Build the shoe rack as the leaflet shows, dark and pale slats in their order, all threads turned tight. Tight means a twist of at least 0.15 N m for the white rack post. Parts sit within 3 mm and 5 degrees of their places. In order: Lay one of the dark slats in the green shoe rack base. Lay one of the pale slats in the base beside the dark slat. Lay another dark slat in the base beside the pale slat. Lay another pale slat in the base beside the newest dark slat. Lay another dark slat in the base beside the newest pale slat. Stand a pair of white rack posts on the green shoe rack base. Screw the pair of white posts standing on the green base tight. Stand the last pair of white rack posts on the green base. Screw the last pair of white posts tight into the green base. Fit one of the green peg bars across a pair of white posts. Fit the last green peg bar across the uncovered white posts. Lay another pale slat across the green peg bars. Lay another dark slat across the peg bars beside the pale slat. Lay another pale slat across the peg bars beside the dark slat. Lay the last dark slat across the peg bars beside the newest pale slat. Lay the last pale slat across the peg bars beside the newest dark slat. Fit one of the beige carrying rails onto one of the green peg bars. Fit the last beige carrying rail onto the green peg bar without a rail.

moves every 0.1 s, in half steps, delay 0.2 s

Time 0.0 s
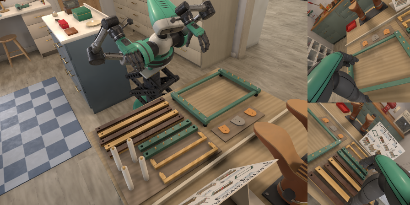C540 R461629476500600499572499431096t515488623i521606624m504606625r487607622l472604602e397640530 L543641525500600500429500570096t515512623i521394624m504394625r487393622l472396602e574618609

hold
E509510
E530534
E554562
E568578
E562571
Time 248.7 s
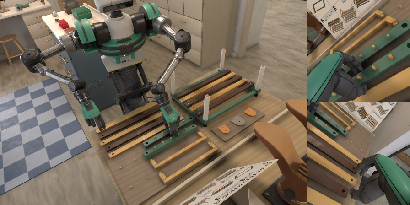C540 R412683428502600500554499416040t515519624i524575626m506574625r490540566l478539560e326621493 L497703429499600499448501586034t515478624i523428625m506429626r490460566l478461560e525630522

L500508500
Lm500498500
hold
hold
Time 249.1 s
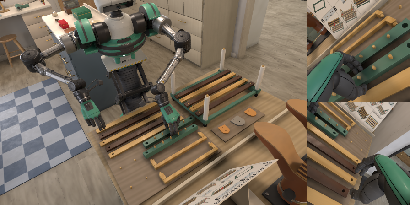C540 R412683428502600500554499416040t515519624i524575626m506574625r490540566l478539560e326621493 L497703429500600498448501586033t515478624i523428625m506430625r490460566l478461560e525630522

L500500500e499492497
L501492498
L501492498
hold
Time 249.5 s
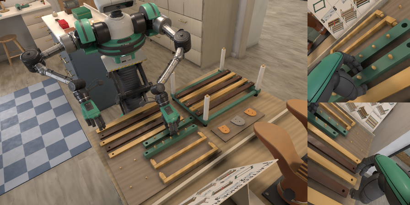C540 R412683428502600500554499416040t515519624i524575626m506574625r490540566l478539560e326621493 L496703429500600499448501586034t515478624i523428625m506428625r490460566l478461560e525629522

Lm500501500
L499502502
L500506500
L500508500
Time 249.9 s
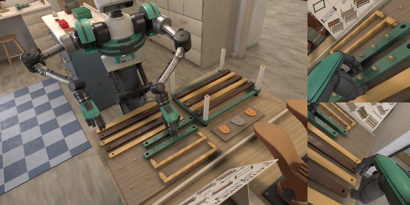C540 R412683428502600500554499416040t515519624i524575626m506574625r490540566l478539560e326621493 L496702429499600499448500586034t515478624i523428625m506428625r490460566l478461560e525628522

hold
L501502503
hold
hold
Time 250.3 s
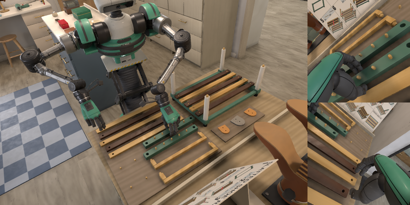C540 R412683428502600500554499416040t515519624i524575626m506574625r490540566l478539560e326621493 L496703429499600499448500586034t515478624i523428625m506429625r490460566l478461560e525629522

L500500500t500498500i500501500m500502500
Lt500496500i500504500m500505500
Lt500496500m500505500
Lt500496500i500504500m500502500
Lt500501500i500504500m500499500
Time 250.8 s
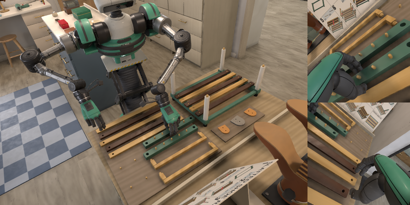C540 R412683428502600500554499416040t515519624i524575626m506574625r490540566l478539560e326621493 L497704429499600499448500586029t515475624i523431625m506432626r490460566l478461560e525629522

Lt500496499i500501500m500503499
Lt501488497i500504499m500507498r500500498l501500498
Lt502479494i499508497m500510496r500500497
R502500501 L500498500t502478493i499509497m499510496r500500497l501500497
R512500499 L500488500i499510498m499511496r500500497
R524502496 L500476500t501479494r500500497l501500497
